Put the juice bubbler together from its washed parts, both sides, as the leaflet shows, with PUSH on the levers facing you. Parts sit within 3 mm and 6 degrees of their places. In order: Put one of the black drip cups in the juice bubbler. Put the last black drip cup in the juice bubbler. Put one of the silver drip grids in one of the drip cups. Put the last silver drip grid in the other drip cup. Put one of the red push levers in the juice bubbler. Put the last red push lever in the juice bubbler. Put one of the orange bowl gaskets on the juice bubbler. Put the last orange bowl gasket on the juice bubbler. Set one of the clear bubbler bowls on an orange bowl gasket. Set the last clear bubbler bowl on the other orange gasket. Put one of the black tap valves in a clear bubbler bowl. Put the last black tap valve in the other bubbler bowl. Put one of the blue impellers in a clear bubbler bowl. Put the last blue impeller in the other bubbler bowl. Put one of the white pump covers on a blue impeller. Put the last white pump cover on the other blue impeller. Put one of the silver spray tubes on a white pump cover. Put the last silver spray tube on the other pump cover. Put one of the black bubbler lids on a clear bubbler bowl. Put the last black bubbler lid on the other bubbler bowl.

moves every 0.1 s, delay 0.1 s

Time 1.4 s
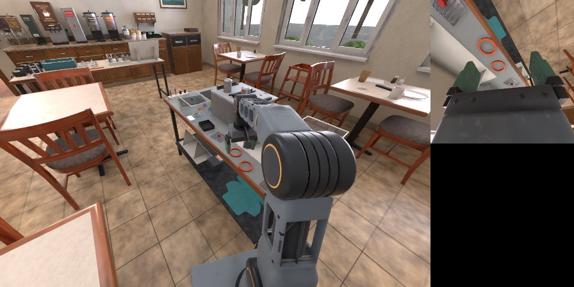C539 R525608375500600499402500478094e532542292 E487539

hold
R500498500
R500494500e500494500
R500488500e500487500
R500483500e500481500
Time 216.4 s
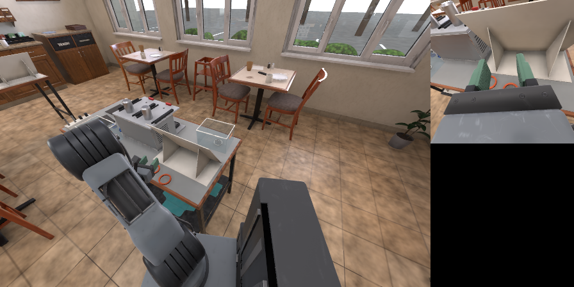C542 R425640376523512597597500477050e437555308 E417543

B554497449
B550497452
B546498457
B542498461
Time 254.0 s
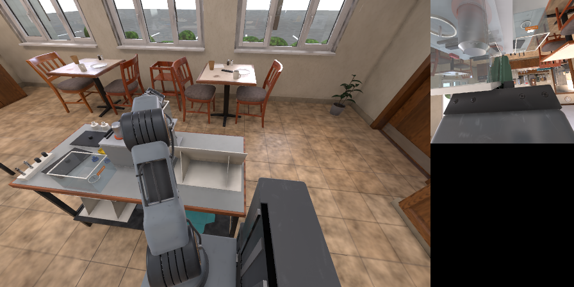C542 R406617408441581508488501401003e460557326 E417543

hold
hold
hold
hold
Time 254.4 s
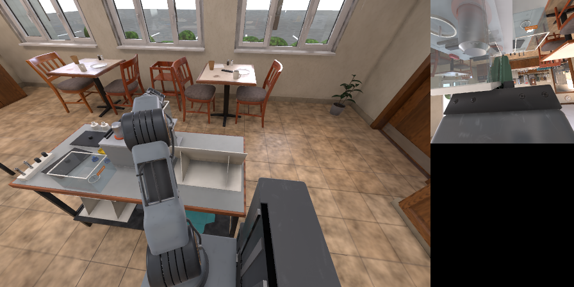C542 R406617409441581507488499401005e460557326 E417543

hold
R500498500
R500487500
R500475500
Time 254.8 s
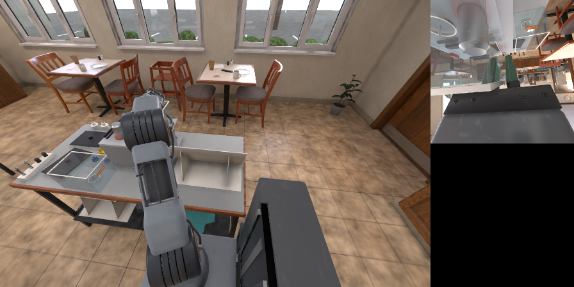C542 R406617409441580508488500401015e460557326 E417543

R500470501
R500471500500501499500
R503477494500506497500
R507483484499512495535
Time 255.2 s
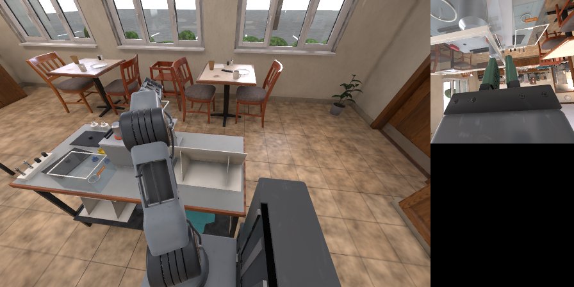C542 R406604408443581510484501401015e461554322 E417543

R513492473497520492500
R518502466496527489500
R522519464494529488500
R523534464493528489500
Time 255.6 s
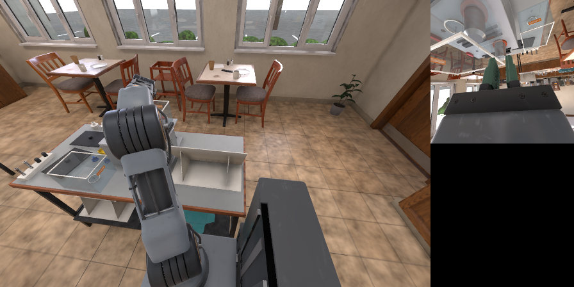C542 R412603397458588522455501411024e463544306 E417543

R523543466492527490500
R522545466492527492500
R521545466492526493500
R520546467491525494500
